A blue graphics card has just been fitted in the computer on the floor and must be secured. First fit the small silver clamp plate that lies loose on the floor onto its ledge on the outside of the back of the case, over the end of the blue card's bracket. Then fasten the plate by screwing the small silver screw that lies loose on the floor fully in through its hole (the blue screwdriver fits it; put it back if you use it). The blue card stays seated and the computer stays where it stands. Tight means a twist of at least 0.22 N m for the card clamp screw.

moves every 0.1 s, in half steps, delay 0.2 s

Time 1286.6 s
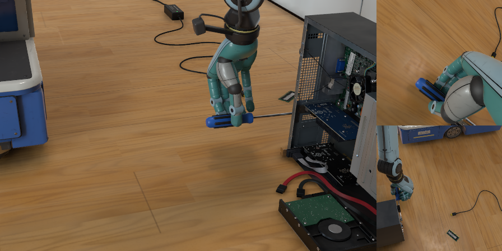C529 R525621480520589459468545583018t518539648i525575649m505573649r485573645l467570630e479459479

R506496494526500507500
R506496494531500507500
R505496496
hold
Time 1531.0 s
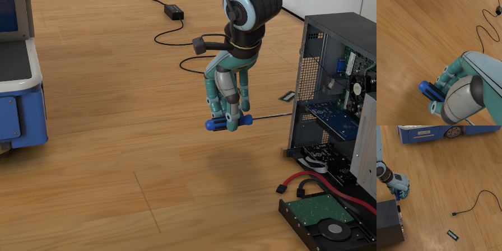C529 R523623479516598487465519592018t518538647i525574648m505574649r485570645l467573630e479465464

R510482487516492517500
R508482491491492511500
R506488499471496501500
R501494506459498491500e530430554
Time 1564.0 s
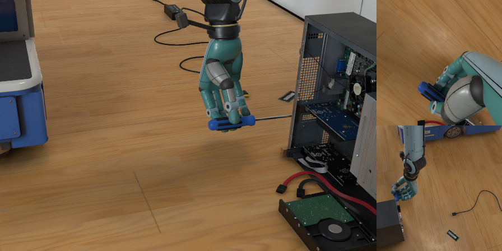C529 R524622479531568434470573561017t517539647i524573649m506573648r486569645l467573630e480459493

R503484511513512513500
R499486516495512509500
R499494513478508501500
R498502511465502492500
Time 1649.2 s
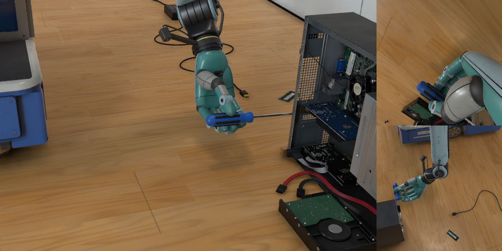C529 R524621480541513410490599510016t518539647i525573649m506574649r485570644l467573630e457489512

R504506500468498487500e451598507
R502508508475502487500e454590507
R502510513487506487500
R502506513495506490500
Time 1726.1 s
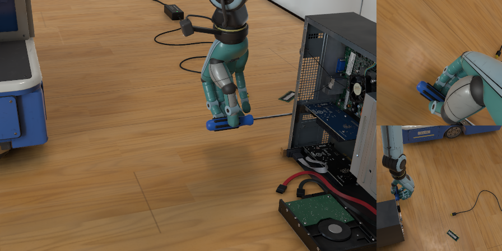C529 R524622480527585454471553580016t518539647i525573649m505573648r485570644l467573630e483455482

R504496500500500500500
R506490499500498504500
R507484497498496511500
R507484493510496514500
R506486490524498515500
R506490490537502516500
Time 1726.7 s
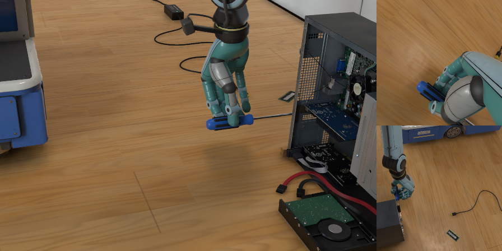C529 R524621480525585454469552579016t518539647i525573649m505573648r485570644l467573630e483455481

R506496494544502513500
R502510501538504500500
R499524506526506485500
R499526509502508478500
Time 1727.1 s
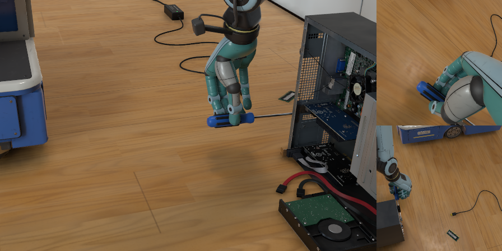C529 R524620479518594469465535587017t518539647i525573649m505573648r485570644l467573630e483457472

R499518506479506477500
R500508507464504482500
R500500507459500486500
R503490507466498498500
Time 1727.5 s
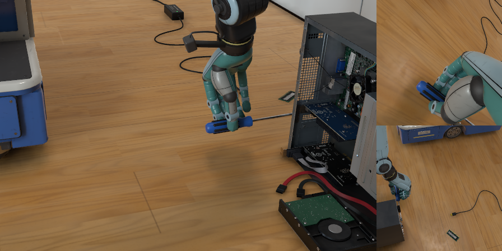C529 R524624480526592470472537589017t518539647i525573649m505573648r485570644l467573630e483457474

R506478501476494509500
R508472495488494516500
R508474491506496518500
R507482488524498517500
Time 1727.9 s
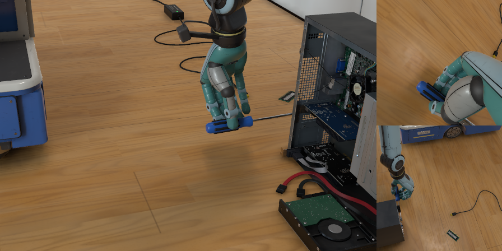C529 R524622480527585456471551581016t518539647i525573649m505573648r485570644l467573630e483455481

R506490490537500516500
R505496491541500514500
R506506490532496501500
R505514489518494490500
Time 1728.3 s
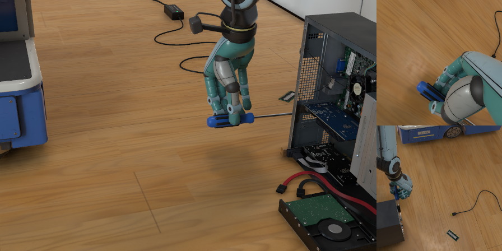C529 R524620479519592466466539585016t518539647i525573649m505573648r485570644l467573630e483456474

R502516492496494483500
R501512498476496483500
R500506504463498484500
R499502509460500485500
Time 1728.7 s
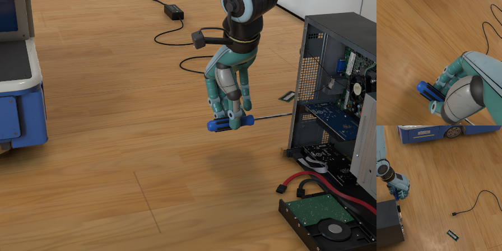C529 R524622478523594474465533588016t518539647i525573649m505573648r485570644l467573630e483458471

R499496516470506491500
R500494519482510496500
R501494514491510499500
R501494510
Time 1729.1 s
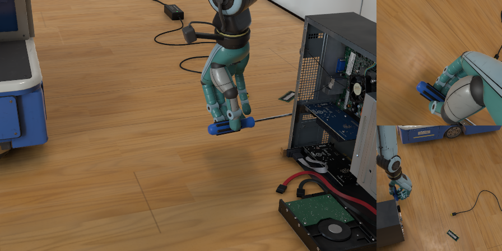C529 R524622478529586457468551580016t518539647i525573649m505573648r485570644l467573630e483455480

hold
hold
hold
R502494508500504504500
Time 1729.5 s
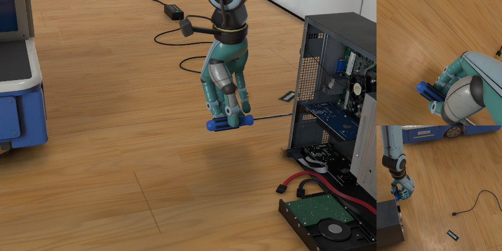C529 R524622480527584454471553580016t518539647i525573649m505573648r485570644l467573630e483455482

R502490513500508507500
R503490511510508511500t500522492i499484494m501495498r499499500
R502490504521506511500
R505494496533504511500
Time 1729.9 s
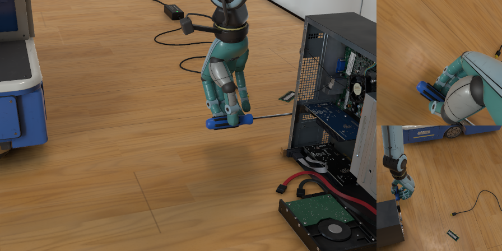C529 R523621481524585453472552581016t518539647i525573649m505573648r485570644l467573630e483454482

R505496491537500509500
R505506484532492501500
R507514476520484491500
R505516480499484486500
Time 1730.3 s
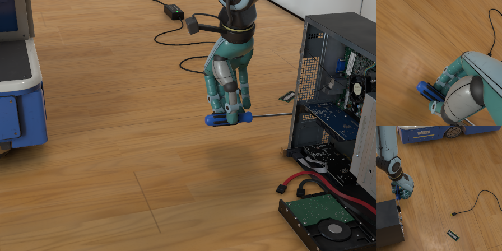C529 R523621481519592466471538588016t518539647i525573649m505574648r484570645l467573630e483456474

R504514490480490483500
R500508500464496482500
R499502509457500485500
R500490519465508495500
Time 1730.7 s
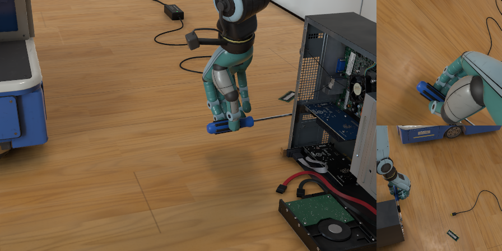C529 R524623478527591468467540586016t518539647i525573649m505574648r484570645l467573630e483457475

R499482528480516506500
R501480522502516513500
R501484510519512514500
R504488500535506515500
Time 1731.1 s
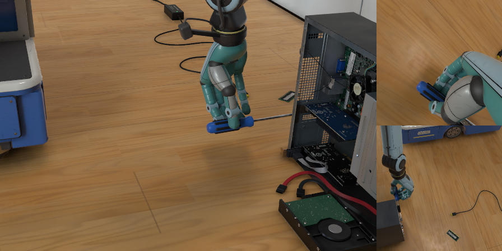C529 R524622480527584453472554579016t518539647i525573649m505574648r484570645l467573630e483455483

R505494496542502512500
R505506496537500501500
R502516497523498489500
R500518500501498484500
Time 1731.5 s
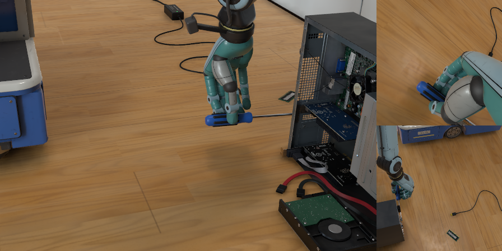C529 R523621481519592465471539588016t518539647i525573649m505574648r484570645l467573630e483456475

R500514500480500483500
R500506504465500485500
R501502506458500488500
R502496504466496493500
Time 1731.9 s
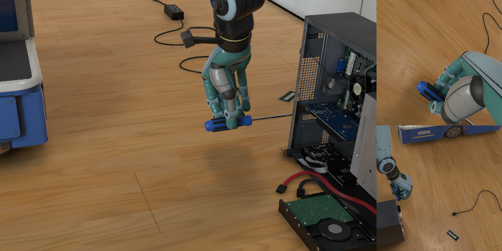C529 R523623481525591466474540588016t518539647i525573649m505574648r484570645l467573630e483456476

R506490499477494500500
R505488496489494503500
R505490496493496503500r501498499
hold
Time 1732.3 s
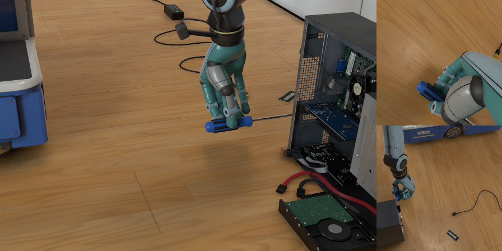C529 R524623480528583452474555580016t518539647i525573649m505574648r484570645l467573630e483455483

hold
hold
hold
R505494496499494502500
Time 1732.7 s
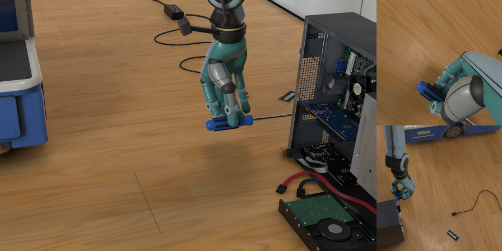C529 R524622480528583451472556578016t518539647i525573649m505574648r485570644l467573630e483455483

R506490490501490506500
R506488487511490509500
R506490487526492511500
R506492490538496514500
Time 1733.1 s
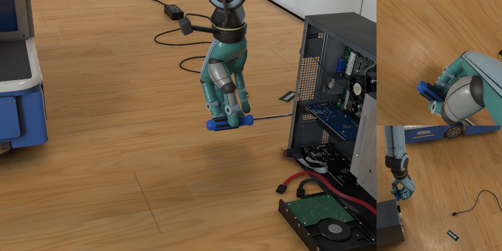C529 R524621479528583452469555577016t518539647i525573649m505574648r485570644l467573630e483455482

R506496494543500515500
R502502508536510506500
R498508522521520496500
R496508526499520490500
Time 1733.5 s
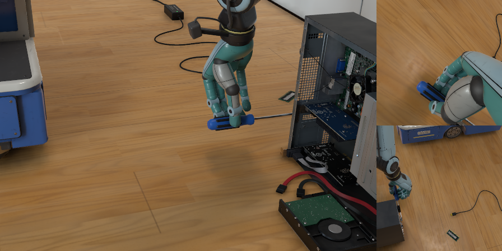C529 R524621478523592468464539585016t518539647i525573649m505574648r485570644l467573630e483457473

R496506521477514488500
R499504513465506488500
R499502509460502489500
R503496499466492493500
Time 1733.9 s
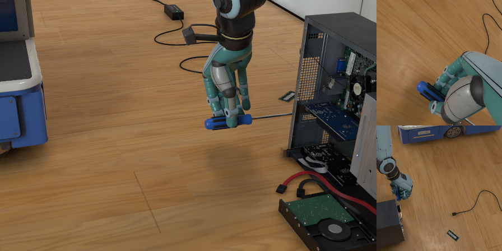C529 R523622481523591465474540588016t518539647i525573649m505574648r485570644l467573630e483456477

R507490485478482498500
R509488477497480505500
R509488477517486510500
R508490484533492515500t501522492
